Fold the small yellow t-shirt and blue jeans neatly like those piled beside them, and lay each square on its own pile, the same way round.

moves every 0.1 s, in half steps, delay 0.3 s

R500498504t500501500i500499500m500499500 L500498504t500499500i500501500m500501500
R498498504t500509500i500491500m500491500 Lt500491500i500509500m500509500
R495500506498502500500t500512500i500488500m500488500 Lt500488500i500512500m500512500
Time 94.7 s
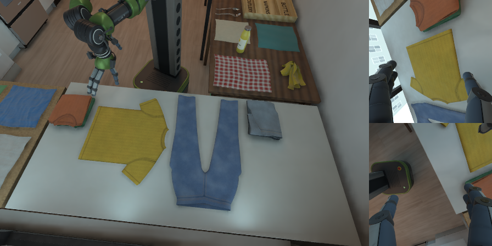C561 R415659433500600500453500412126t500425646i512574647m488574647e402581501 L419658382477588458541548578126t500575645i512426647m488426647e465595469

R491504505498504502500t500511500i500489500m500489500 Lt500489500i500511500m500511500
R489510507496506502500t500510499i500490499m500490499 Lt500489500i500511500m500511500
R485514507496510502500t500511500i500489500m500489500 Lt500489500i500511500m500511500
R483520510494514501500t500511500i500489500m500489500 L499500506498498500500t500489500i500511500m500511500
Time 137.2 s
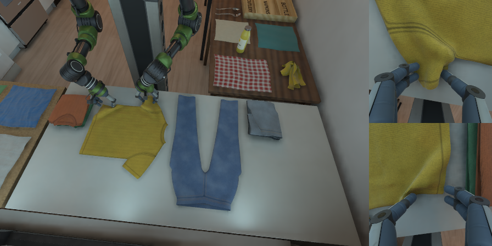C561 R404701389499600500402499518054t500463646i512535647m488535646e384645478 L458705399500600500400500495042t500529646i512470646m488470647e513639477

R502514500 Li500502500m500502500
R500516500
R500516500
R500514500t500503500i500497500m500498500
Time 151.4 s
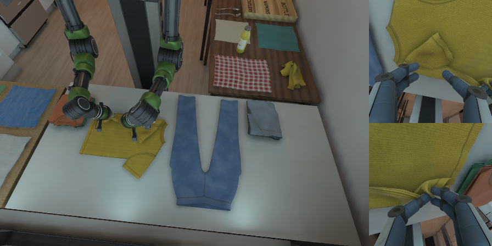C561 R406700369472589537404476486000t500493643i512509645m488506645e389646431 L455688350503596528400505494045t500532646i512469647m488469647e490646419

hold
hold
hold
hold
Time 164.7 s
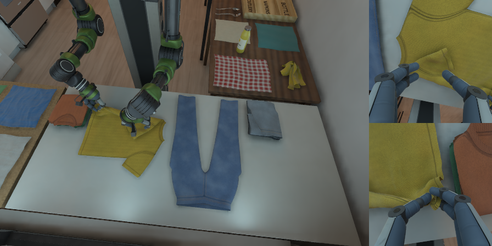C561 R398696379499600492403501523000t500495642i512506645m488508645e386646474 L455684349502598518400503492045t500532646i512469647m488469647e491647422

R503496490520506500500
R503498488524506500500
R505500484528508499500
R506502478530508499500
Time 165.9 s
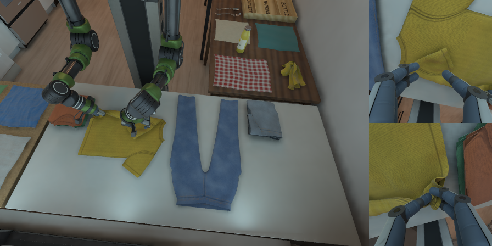C561 R400697372502594533406491533000t500495642i512506645m488508645e385649447 L455684349502598518400503492045t500532646i512469647m488469647e491647422

R503504494518506500500
R502502498512504499500
R500500500
hold
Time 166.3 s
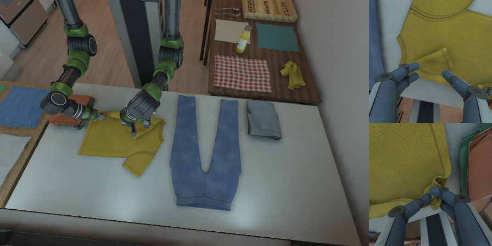C561 R401698370504588546408486535000t500495642i512506645m488508645e384648437 L455684349502598518400503492045t500532646i512469647m488469647e491647422

hold
hold
Rt500506497i500494497m500493497
Rt500499500i500500499m500499499
Rt500491503i500507501m500506501
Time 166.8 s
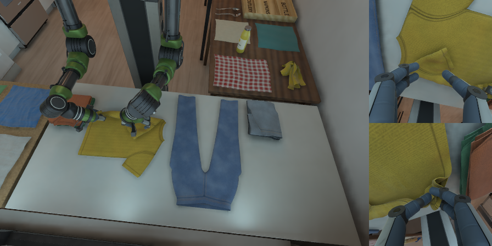C561 R401698369505586550408485536000t500495642i512506645m488508645e384647434 L455684349502598518400503492045t500532646i512469647m488469647e491647422

Rt500488504i500510502m500508502
Rt500488504m500509502
Rt500494501m500505501
Rt500495500i500505501m500505500
R498500500
R496502496t500496500i500505500m500504500
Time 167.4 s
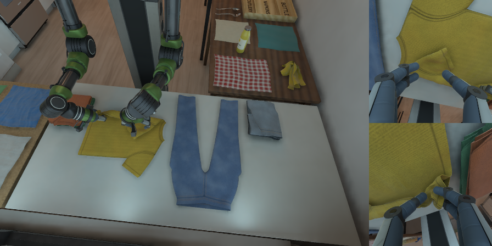C561 R401698369505587550408485536015t500483646i512515646m488515647e384647434 L455684349502598518400503492045t500532646i512469647m488469647e491647422

R495502493
R493502489t500497500i500503500m500503500
R491504485
R490504479t500499500
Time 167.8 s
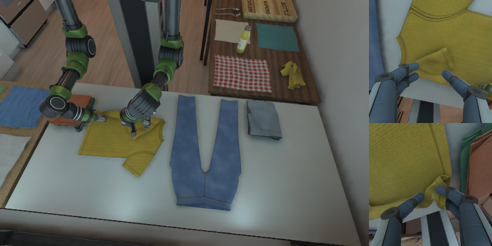C561 R401699369505587550408485536023t500479645i512519647m488520647e384647434 L455684349502598518400503492045t500532646i512469647m488469647e491647422

R490504475
R489504469
R489504465
R487502463
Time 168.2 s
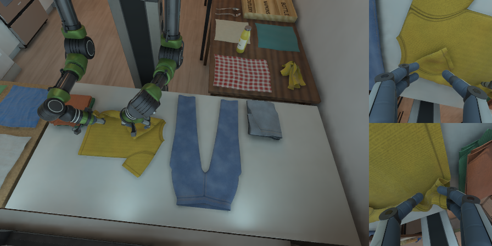C561 R399699366505586550408485536027t500477645i512521647m488522647e384647431 L455684349502598518400503492045t500532646i512469647m488469647e491647422

R490498461
R490494461
R492488461
R493486469498500500500t500492500i500509500m500508500
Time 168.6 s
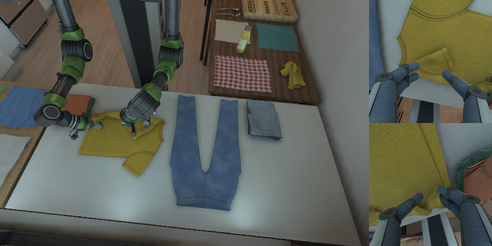C561 R397700360505586550408485536028t500477645i512521647m488522647e383645425 L455684349502598518400503492045t500532646i512469647m488469647e491647422

R496486482494498499500m500509500
R499486494490496501500t500493500
R500484498484496500500
R502480500478494502500m500501500
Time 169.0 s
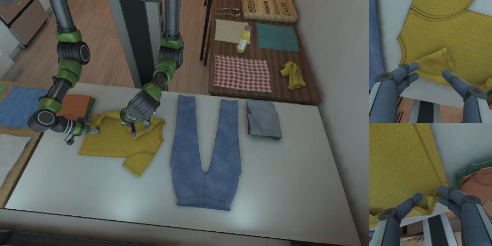C561 R396698353505587550408485536034t500473646i512525647m488525647e383643418 L455684349502598518400503492045t500532646i512469647m488469647e491647422

R500476500472492501500
R500470498468490501500
R498468498466490501500
R500468498464490501500
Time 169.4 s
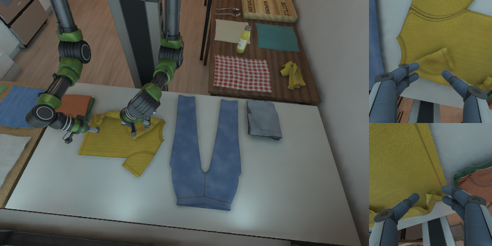C561 R396696352503591541407488535044t500469646i512530647m488530647e383644421 L455684349502598518400503492045t500532646i512469647m488469647e491647422

R500468500462490500500
R500468500462490500500
R498470500464490501500
R498472498468490501500
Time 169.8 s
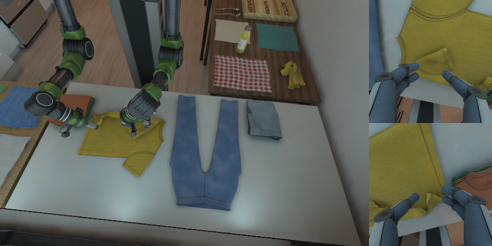C561 R395691351501598522405494531044t500469646i512530647m488530647e383646429 L455684349502598518400503492045t500532646i512469647m488469647e491647422

R498476498472492501500
R500480498478494502500
R500486500484496500500
R500490500490496501500
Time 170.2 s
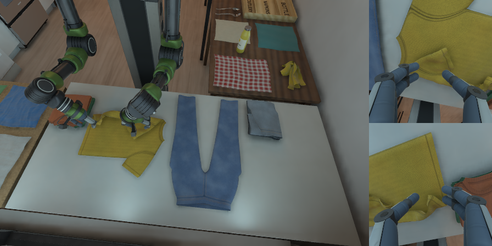C561 R395687350500600503404499527044t500469646i512530647m488530647e384648438 L455684349502598518400503492045t500532646i512469647m488469647e491647422

R500494502494498499500
hold
hold
hold
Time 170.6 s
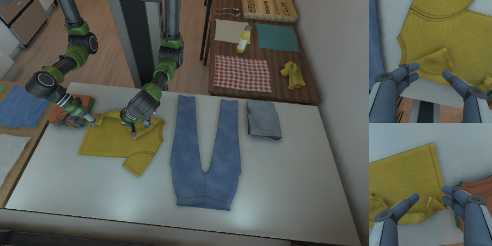C561 R395684350499600492403501524044t500469646i512530647m488530647e384648442 L455684349502598518400503492045t500532646i512469647m488469647e491647422

R502504502 L497504506498502500500t500491500i500509500m500509500
R504510500502500500500 L493510509496504502500t500487500i500512500m500512500
R506520501504498500500 L488520517494508501500t500488500i500512500m500512500
R506528499504496500500 L484526523490510501500t500495499i500504499m500504499
R508538499506496501500 L481536530488514503500t500497500i500503500m500503500
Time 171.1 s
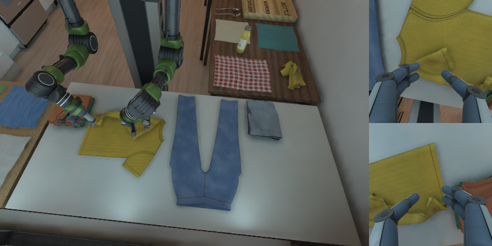C561 R395684350500600491403502524044t500469646i512530647m488530647e384648443 L455684349502598517400503493038t500528646i512473647m488473647e491647422

R508544497506496499500 L479540534488516503500t500495498i500504499m500504499
R510546497506496499500 L476544538488516503500t500489497i500508498m500508498
R511546495506496499500 L476544538486516503500t500498500i500501500m500502500
R510542497506496501500 L477542536486516503500t500503502m500499501
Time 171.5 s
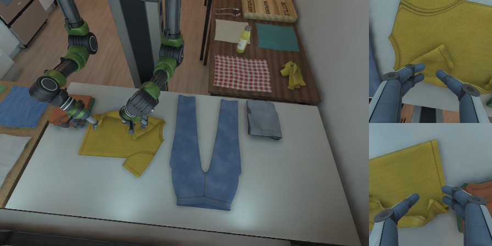C561 R396689349499600494402501522044t500469646i512530647m488530647e384648442 L452689352502599512400502499021t500519645i512481647m488481647e491648427

R508538497506496501500 L479536532488514503500t500506502m500497501
R508530499 L484528525492512503500t500503501
R506522499 L490520519494508501500
R504514500502500500500 L493514509
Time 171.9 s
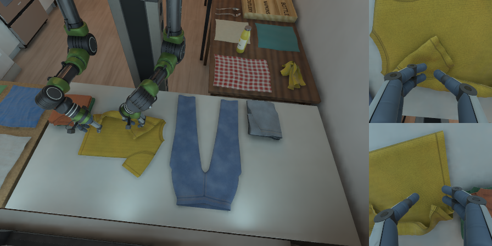C561 R398697348500600498402500519044t500469646i512530647m488530647e384648439 L448696358501600504400501509015t500516645i512484646m488484646e493649435

R500510502 L497510506
R500510502 L500512502
R500512502 L500514502
R500514502 L500516502
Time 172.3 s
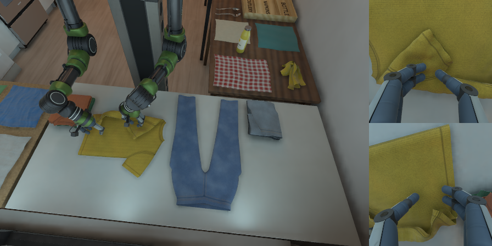C561 R399701348500600500402500519044t500469646i512530647m488530647e384648438 L446700361501600500401501513018t500518646i512483646m488483647e494649439

R500516502 L500516502
R500514502 L502514502
R500510502 L502510502
hold
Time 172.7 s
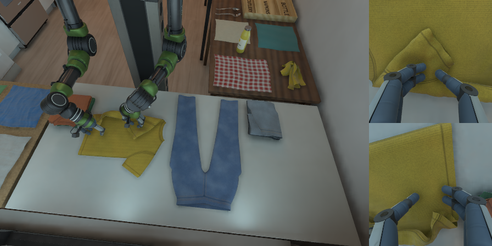C561 R399703348500600500402500519044t500469646i512530647m488530647e384648437 L446703361501600500401501513018t500518646i512483646m488483647e494649439

L504502500500496500500
L508500497500492500500
L513500495500490500500
L515500493500486500500
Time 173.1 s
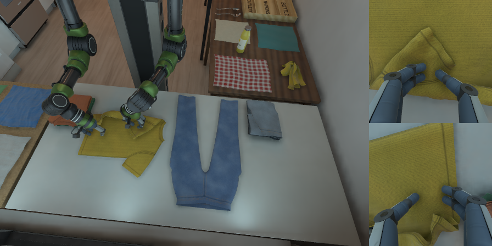C561 R399705348500600500402500519044t500469646i512530647m488530647e384648438 L446704361500600500401500513017t500518646i512483646m488483646e495649439

Rm500499500 L517500494500484500500
L519500494500482500500
L521500492498482500500
Rt500501500 L521500492498482500500
